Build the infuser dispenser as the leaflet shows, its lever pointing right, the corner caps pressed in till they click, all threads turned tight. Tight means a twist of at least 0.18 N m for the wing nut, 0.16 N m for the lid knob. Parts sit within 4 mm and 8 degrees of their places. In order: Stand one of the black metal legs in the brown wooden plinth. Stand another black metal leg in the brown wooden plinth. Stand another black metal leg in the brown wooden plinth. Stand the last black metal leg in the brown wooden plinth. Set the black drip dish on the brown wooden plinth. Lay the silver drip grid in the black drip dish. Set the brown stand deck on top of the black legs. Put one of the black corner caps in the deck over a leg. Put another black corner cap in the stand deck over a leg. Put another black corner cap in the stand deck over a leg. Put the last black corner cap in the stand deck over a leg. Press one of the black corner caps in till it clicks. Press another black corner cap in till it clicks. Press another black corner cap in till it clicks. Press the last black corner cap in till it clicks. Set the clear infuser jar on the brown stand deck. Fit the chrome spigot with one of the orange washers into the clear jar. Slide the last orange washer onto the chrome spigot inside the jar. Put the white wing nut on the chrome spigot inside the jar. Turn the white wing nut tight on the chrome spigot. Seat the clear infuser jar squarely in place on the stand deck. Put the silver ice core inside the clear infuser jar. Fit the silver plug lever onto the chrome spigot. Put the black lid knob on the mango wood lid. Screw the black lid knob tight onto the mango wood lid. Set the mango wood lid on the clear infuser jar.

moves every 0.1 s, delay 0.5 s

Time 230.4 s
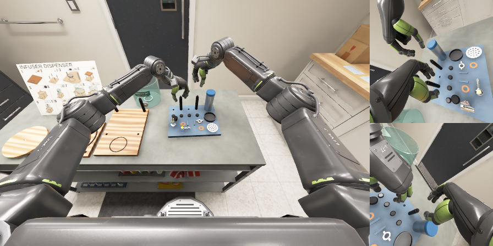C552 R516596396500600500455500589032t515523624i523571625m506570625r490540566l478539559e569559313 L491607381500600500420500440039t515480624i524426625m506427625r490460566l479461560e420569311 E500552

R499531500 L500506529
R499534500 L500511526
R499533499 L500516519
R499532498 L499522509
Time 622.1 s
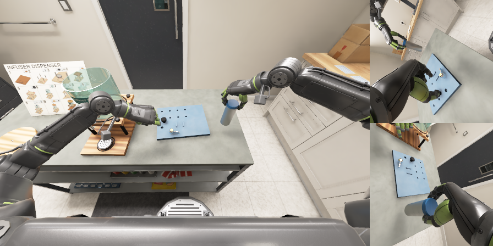C552 R553594350511598514422500562044t515513624i524572625m506573625r490542556l478542551e621550273 L462615342511591540401504516026t515482624i515425625m506456575r490460566l478461559e384587278 E500552

R509495487 L507508504502506500500
R502497495 L502502501
hold
hold
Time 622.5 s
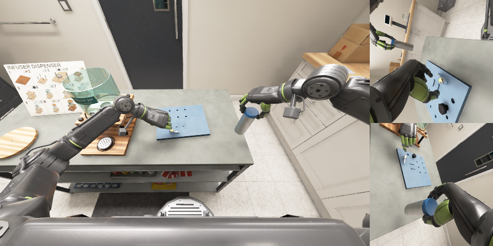C552 R567589332512599513428499569044t515513624i524572625m506573625r490542556l478542551e628550254 L475627348522587543410501544026t515482624i515425625m506456575r490460566l478461559e394593286 E500552

hold
hold
L498499499
R498498499 L497499500
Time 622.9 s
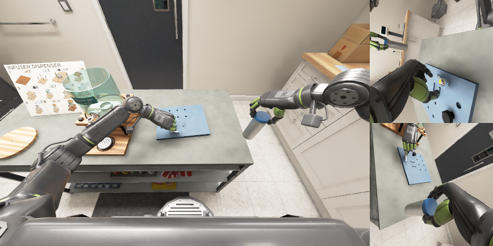C552 R569589329512598513429499571044t515513624i524572625m506573625r490542556l478542551e629550249 L478629350524587543413500549026t515482624i515425625m506456575r490460566l478461559e397594288 E500552

hold
hold
hold
L498500499500504500500
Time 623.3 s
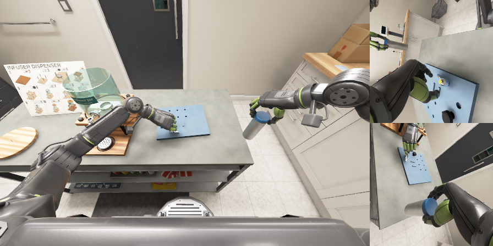C552 R569589329512598513429500571044t515513624i524572625m506573625r490542556l478542551e629550249 L478629349524587543413500549026t515482624i515425625m506456575r490460566l478461559e397594288 E500552

L498501499500508500500
L498503499500511499500
L497505499500514499500
L497507499500514500500
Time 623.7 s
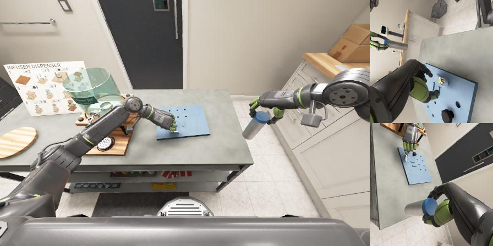C552 R569589329512598513429500571044t515513624i524572625m506573625r490542556l478542551e629550249 L477629350524587543413500549026t515482624i515425625m506456575r490460566l478461559e397594288 E500552

L497509499500512500500
L498511499500507500500
L499513499
L499512499
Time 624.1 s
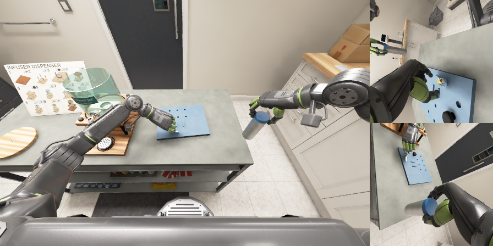C552 R569589329512598513429500571044t515513624i524572625m506573625r490542556l478542551e629550249 L477631350531587539421500562026t515482624i515425625m506456575r490460566l478461559e399594290 E500552

L499509499
L499504499
hold
hold
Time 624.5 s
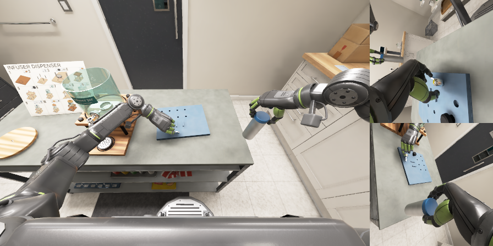C552 R569589329512598513429500571044t515513624i524572625m506573625r490542556l478542551e629550249 L477636349536587535429500571026t515482624i515425625m506456575r490460566l478461559e402595291 E500552

Lt500494500i500504500
hold
Li500504500
Lt500496500i500504500
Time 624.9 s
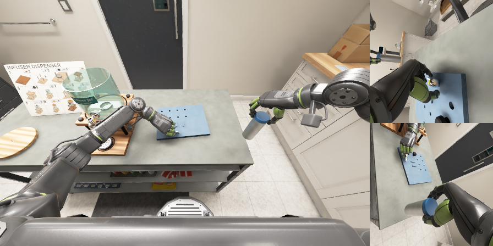C552 R569589329512598513429500571044t515513624i524572625m506573625r490542556l478542551e629550249 L477639349535587535429500570026t515482624i515425625m506456575r490460566l478461559e403596291 E500552

Lt500496500i500504500
Li500504500
Lt500496500i500504500
Lt500496500i500504500
Lt500496500i500504500
Lt499500500i500501500
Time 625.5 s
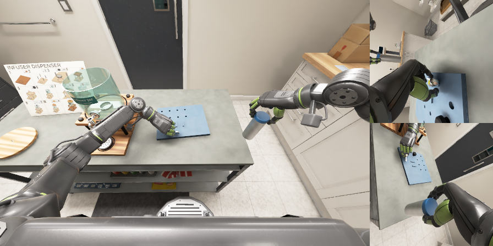C552 R569589329512598513429500571044t515513624i524572625m506573625r490542556l478542551e629550249 L477638349535587535429500570017t515475624i516430625m506456575r490460566l478461559e403596291 E500552

Lt500496499i500505499m500500499
Lt501491497i501509497m500500497r500500497l501500497
Lt501490497i501510497
Lt501489497i501510497m500500497r500500497
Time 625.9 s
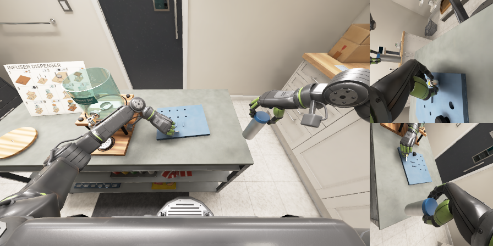C552 R569589329512598513429500571044t515513624i524572625m506573625r490542556l478542551e629550249 L477638349535587535429500570011t515471624i516434626m506456575r490460566l478461559e403596291 E500552

L499498499m500500497r500500497l501499498
L500492498m500500497l501499498
L501484497m500500497r500500497l500500498
L501476498t501489497i502510497m500500497r500499497l500500498e496489505
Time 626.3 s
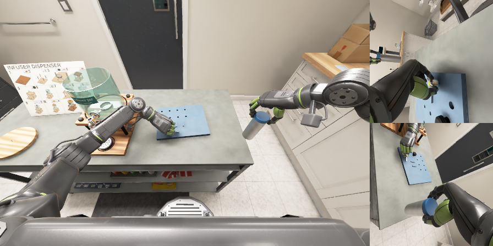C552 R569589329512598513429500571044t515513624i524572625m506573625r490542556l478542551e629550249 L477638349535587535429500570010t515471624i516436625m506456573r490460564l479461558e403596291 E500552

L500473499m500500497l500500498
L499481499m500500497r500499497l500499498
L499493498
Lt501488497m500500497r500499498l500499499
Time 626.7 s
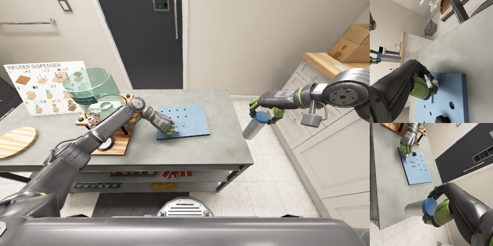C552 R569589329512598513429500571044t515513624i524572625m506573625r490542556l478542551e629550249 L477636349535587535429500570009t515470624i515436625m506456569r490460561l479460555e402595291 E500552

hold
R497496500 L499498499
R491489504500499500500 L503492496m500499499r499499499l500499499
R483480509500498499500 L508484492499499499500
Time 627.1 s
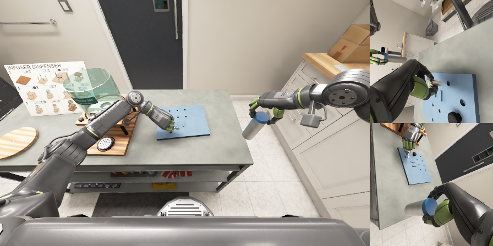C552 R569589329512598513429500571044t515513624i524572625m506573625r490542556l478542551e629550249 L477629349535587535429500570009t515470624i516436625m506456566r490459558l479460552e401592292 E500552

R474470515500497499500t500519497m500492498r500501500 L513476488499498497500
R468464520500497500500 L516471485499497496500
R465460522500496500500e481484547 L517469483498497497500
R465460521500496500500e478480544 L518468483498497497500
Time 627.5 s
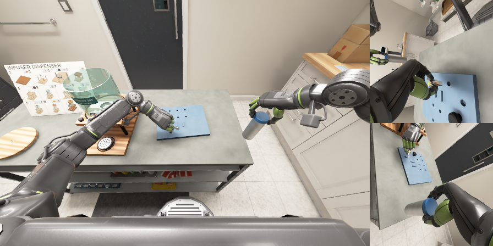C552 R569589329512598512429500571044t515513624i524572625m506573625r490542556l478542551e628549251 L477628349535587535429500570009t515470624i516436625m506456563r490458557l478459552e400592292 E500552

R465460521501496500500 L519468483498497496500
R465461521501496500500 L519467483498497496500
R465460521500496500500 L518468483498497497500
R466461521500496500500 L518468484499497497500
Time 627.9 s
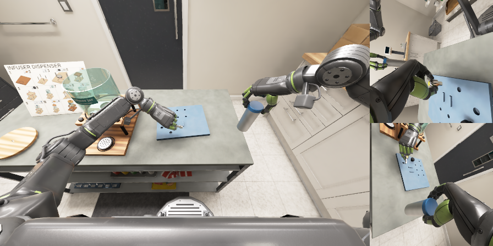C552 R558576337512599512426500567045t514513624i524572625m506573625r490543556l478542551e623545268 L484618344537586535427504568009t515470624i516436625m506455562r489458556l478458551e400591293 E500552

R466461521501496500500 L518468484499497496500
R466461521501496500500e462475527 L518468484498497496500
R466461521501496499500 L518469484498497497500
R466461520500496500500t502519497 L518469483498497497500e508488511
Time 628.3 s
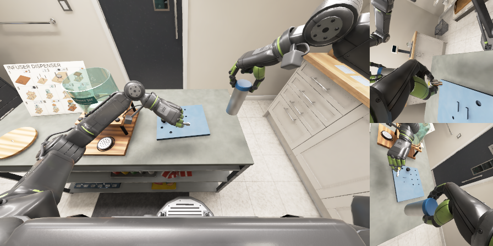C552 R543560347511599513422500563044t514513624i524572625m506573625r490543556l478542551e611536285 L492604337539585534424510564009t515470624i516436625m506455562r489458556l478458551e401588295 E500552

R466461521500496500500 L518468483498497496500
R467462520501497500500 L518469484499497496500
R472468517501497500500 L515474486499498497500
R480475512 L511480489499498498500
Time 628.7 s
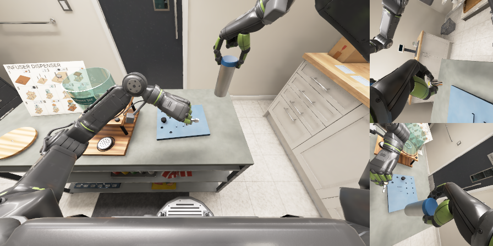C552 R527542358510598514418501557044t514513624i524572625m506573625r490543556l478542551e596526297 L501589329542584534421515560010t515470624i516436625m506455562r489458556l478458551e405585299 E500552

R490486505501499500500 L506489493
L503496497
R501498499 L501499499
hold
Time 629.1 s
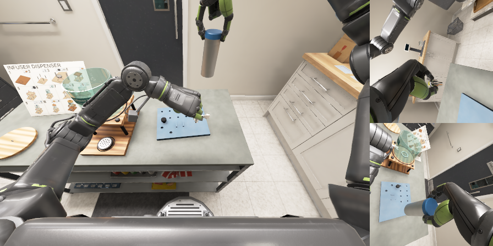C552 R515529366510599514415501553044t514513624i524572625m506573625r490543556l478542551e576517304 L508578323544583534420520556009t515470624i516436625m506455562r489458556l478458551e409580304 E500552

hold
hold
R500498498
B500502500
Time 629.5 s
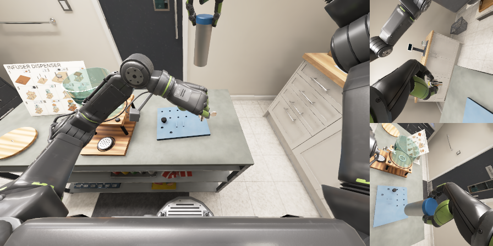C552 R511524369510598515414501552044t515513624i524572625m506573625r490543556l478542551e571515305 L510574321545583534419521555009t515470624i516436625m506455562r489458556l478458551e411579305 E500552

B500507500
B500514500
B500522500
B499530501
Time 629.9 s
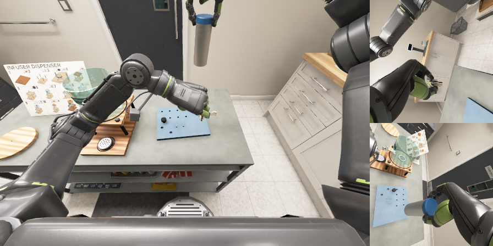C552 R511524369509598515415500552044t515513624i524572625m506573625r490543556l478542551e571515305 L510574321545583534419521555009t515470624i516436625m506455562r489458556l478458551e411579305 E500552

B499537501
B499543501
B499548500
B499553500
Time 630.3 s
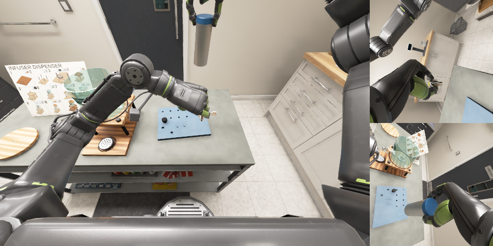C552 R511524369509599515415500552044t515513624i524572625m506573625r490543556l478542551e568515305 L510574321545583534419521555009t515470624i516436625m506455562r489458556l478458551e407579305 E500552

B499557500
B499560501
B499563501
B499565501
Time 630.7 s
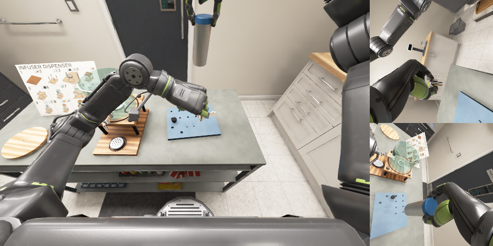C552 R511524369509598515415500552044t515513624i524572625m506573625r490543556l478542551e568515305 L510574321545583534419521555009t515470624i516436625m506455562r489458556l478458551e407579305 E500552

B499566501
B499566501
B499564500
B498561500
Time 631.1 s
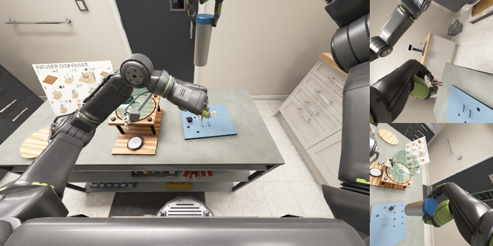C552 R511524369509598515415500552044t515513624i524572625m506573625r490543556l478542551e567515305 L510574322545583534419521555009t515470624i516436625m506455562r489458556l478458551e406579305 E500552

B498558501
B499555501
Lt502489497r500499500 B499551501
B499546500
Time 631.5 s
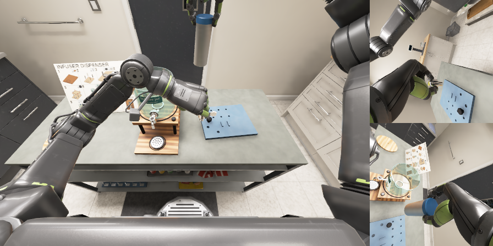C552 R511524369509598515415500552044t515513624i524572625m506573625r490543556l478542551e568515304 L510574321545583534419521555009t515470624i516436625m506455562r489458556l478458551e407579305 E500552

Rt503519497i498490498 B499540500
B500532500
B500525501
B500518500
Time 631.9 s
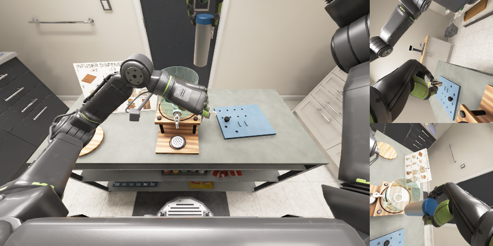C552 R511524369510598515415500552044t515513624i524572625m506573625r490543556l478542551e569515305 L510574321545583534420521555010t515470624i516436625m506455562r489458556l478458551e408579305 E500552

B500511500
Rt500519497
hold
hold
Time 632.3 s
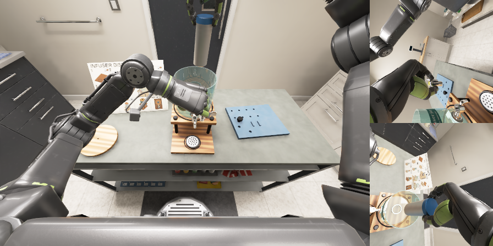C552 R511524369510598515415501552045t516513624i524572625m506573625r490543556l478542551e572515305 L511574322545583534420522555010t516470624i516436625m506455562r490457556l478458551e411579305 E500552

hold
hold
hold
L499502503
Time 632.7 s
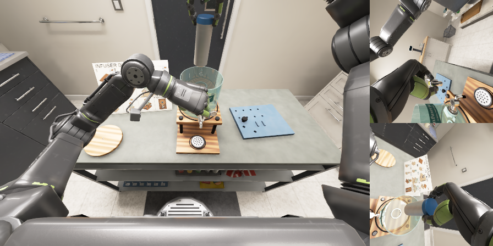C552 R511524369510598515415501552045t516513624i524572625m506573625r490543556l478542551e572515304 L511574321545583534419521555010t516470624i516436625m506455562r490457556l478458551e411579305 E500552

L501506508501500500500
L502511513502500500500
L503513517502500500500
Rt499519497i499490498 L503514519502499500500
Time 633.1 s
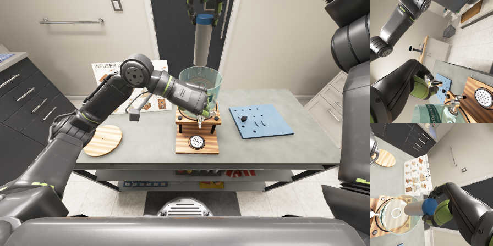C552 R511524369509598515415500552045t516513624i524572625m506573625r490543556l478542551e571515305 L510574321545583534419521555010t516470624i516436625m506455562r490457556l478458551e410579305 E500552

L502514519503499500500
L501514518
L501513517502500500500
L502511515502500500500
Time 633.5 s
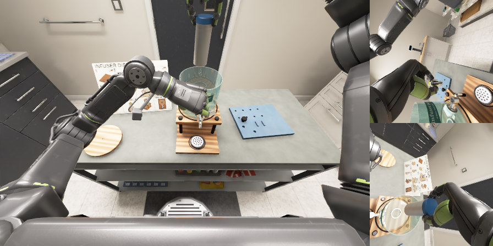C552 R511524369509598515415500552045t516513624i524572625m506573625r490543556l478542551e571515305 L511579327545582535419520556010t516470624i516436625m506455562r490457556l478458551e411581304 E500552

L502508511502500500500
L501504505
hold
hold
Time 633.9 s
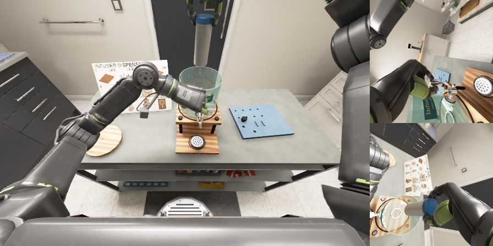C552 R511524369509598515415500552044t514513624i524572625m506573625r490543556l478542551e571515304 L512584335545581537419519556010t516470624i516436625m506455562r490457556l478458551e413584304 E500552

hold
hold
hold
L501498499
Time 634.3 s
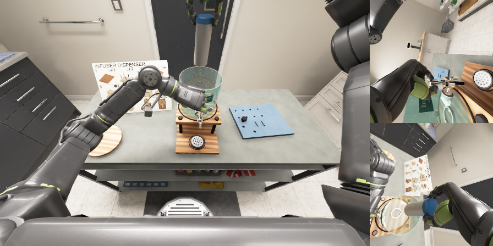C552 R511524369509598515415500552044t514513624i524572625m506573625r490543556l478542551e571515304 L512588339545581539419518556010t516470624i516436625m506455562r490457556l478458551e414585304 E500552

hold
Rt502519497
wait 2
L500504497504500500500
L500509496507499500500
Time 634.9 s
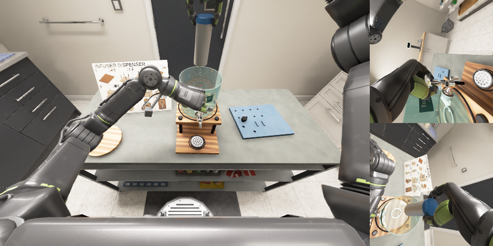C552 R511524369509598515415500552044t514513624i524572625m506573625r490543556l478542551e571515304 L513587339545581539419518556010t516470624i516436625m506455562r490457556l478458551e414584304 E500552

L500510496507499500500
L500508497505500501500
L500506498
L500505498
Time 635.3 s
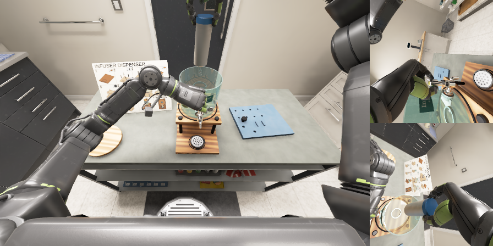C552 R511524369509598515415500552044t515513624i524572625m506573625r490543556l478542551e571515304 L513588339545580541419517556010t516470624i516436625m506455562r490457556l478458551e414585303 E500552

L500505499
L499505499
L500505499500500500500
hold
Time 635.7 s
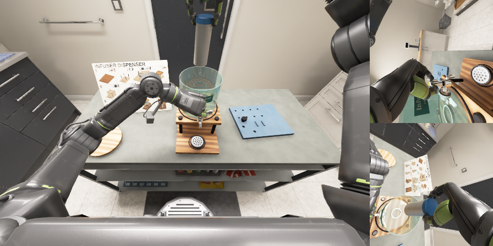C552 R511524369509598515415500552044t515513624i524572625m506573625r490543556l478542551e571515305 L513592339544577547418512557010t516470624i516436625m506455562r490457556l478458551e412587302 E500552

hold
hold
L501496499
L501491499
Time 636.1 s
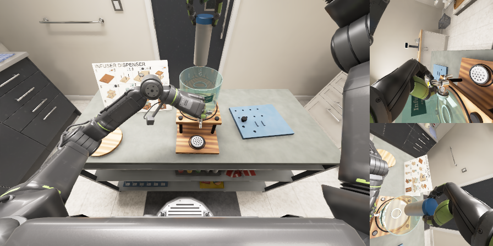C552 R511524369509598515415500552044t515513624i524572625m506573625r490543556l478542551e571515305 L512593339544576547419512557009t515470624i516436625m506455562r490457556l478458551e412588301 E500552

L501487499
L500487499
L500492498
L500496498
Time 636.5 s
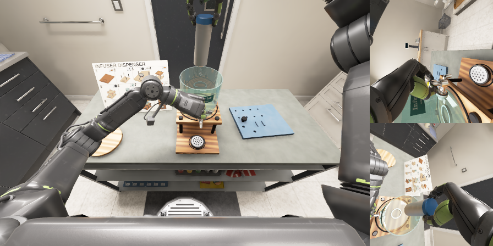C552 R511524369509598515415500552044t515513624i524572625m506573625r490543556l478542551e571515305 L512593339544577547419512557009t515470624i516436625m506455562r490457556l478458551e412588301 E500552

hold
hold
L499504500
L498509500501499501500
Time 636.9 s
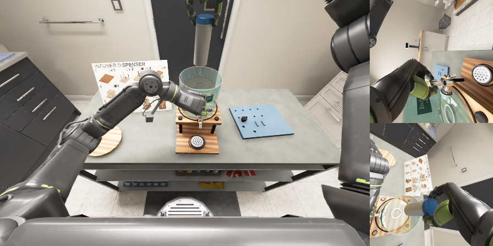C552 R511524369509598515415500552044t515513624i524572625m506573625r490543556l478542551e571515304 L512589339544577547419512557009t516470624i516436625m506455562r490457556l478458551e413586302 E500552

L498509500
L499507499
L499506499
L500505498
L500503499
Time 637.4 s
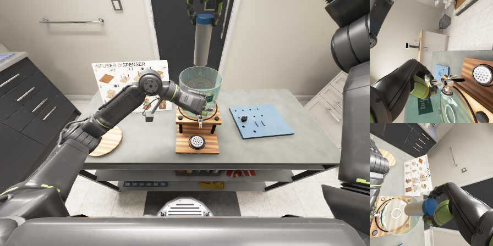C552 R511524369509598515415500552044t515513624i524572625m506573625r490543556l478542551e571515304 L512591339543577547418511556009t516470624i516436625m506455562r490457556l478458551e412587302 E500552

hold
L500502500
hold
L500501500
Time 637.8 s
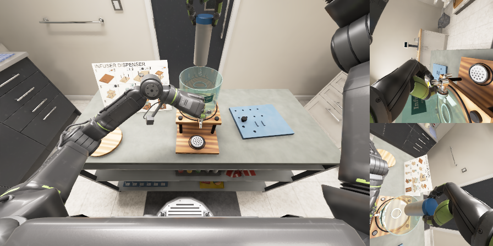C552 R511524369509598515415500552044t515513624i524572625m506573625r490543556l478542551e571515305 L512593339543577548418511556009t515470624i516436625m506455562r490457556l478458551e412588301 E500552

L500496500
L500491500
L500488500
L500487499
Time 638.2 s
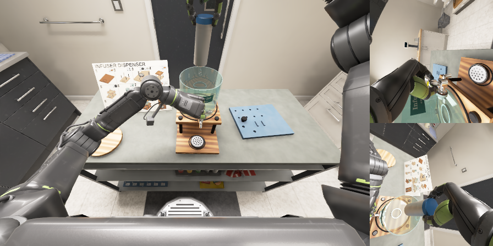C552 R511524369509598515415500552044t515513624i524572625m506573625r490543556l478542551e571515305 L512594339543577548418511556009t515469624i516436625m506455562r490457556l478458551e412588301 E500552

L500491498
hold
hold
hold
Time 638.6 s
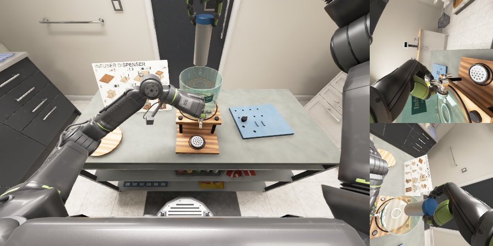C552 R511524369509598515415500552044t515513624i524572625m506573625r490543556l478542551e571515305 L512592339543577548418511556009t516470624i516436625m506455562r490457556l478458551e412587302 E500552

L503504498
L506508497501501499500
L504509497
L501507498
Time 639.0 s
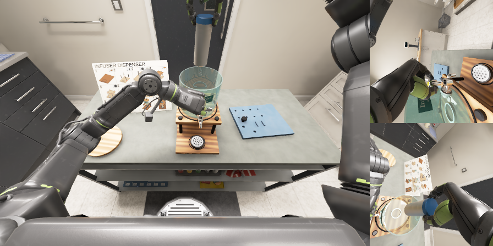C552 R511524369509598515415500552044t515513624i524572625m506573625r490543556l478542551e571515305 L512589339543577548418511556009t516470624i516436625m506455562r490457556l478458551e412586302 E500552

L500506498
L500505499
L500504499
L500503499500500501500
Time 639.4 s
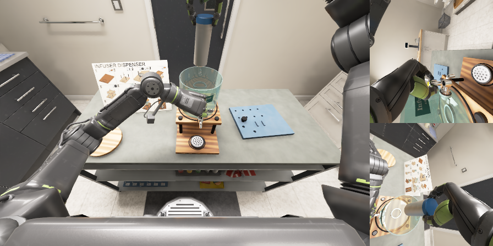C552 R511524369509598515415500552044t515513624i524572625m506573625r490543556l478542551e571515304 L513592339544576548419511557009t516470624i516436625m506455562r490457556l478458551e413587302 E500552

hold
hold
L500496499t501491498i501509498
L500489499
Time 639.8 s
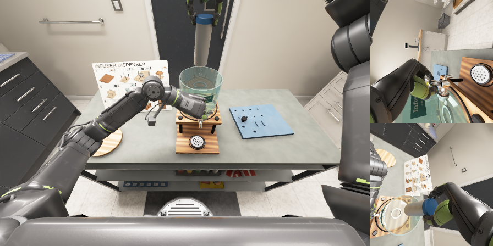C552 R511524369509598515415500552044t515513624i524572625m506573625r490543556l478542551e571515305 L513594339544576548419511557008t515469624i516436625m506455562r490457556l478458551e413589301 E500552

L500485498t498505503i498494503m500501512r500503510l501503509
L500486498t498504503i498496503
Lt499502502i499498502
L500497499t499497501i500503501
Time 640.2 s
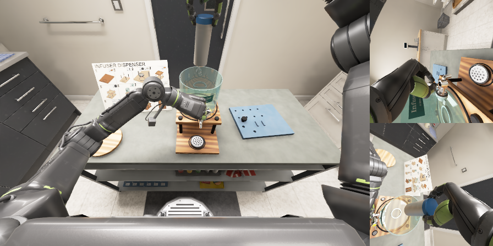C552 R511524369509598515415500552044t515513624i524572625m506573625r490543556l478542551e571515304 L513593339543576548418510557000t517460621i517445622m506455562r490457556l478458551e413588301 E500552

Lt500495500i501505500
Lt500495500i501505500
Li501505500
Lt500495498i500505498m500500499l500500499
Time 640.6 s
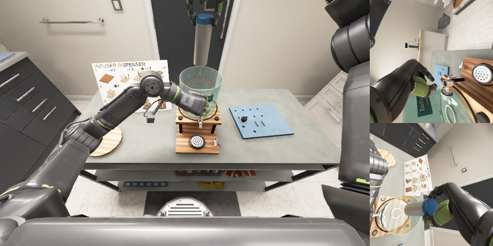C552 R511524369509598515415500552044t515513624i524572625m506573625r490543556l478542551e571515305 L513589338543576548419510557000t515463624i516442625m506456574r490460566l479461560e413586303 E500552

Lt501490496i502510496m500500497r500500497l501500498
Lt501489496i502510496l501500497
R500500498 L500498496t501495499i501504499m500500497r500500497
R501504499 L500495489t500495499m500500497r500500497l500500497
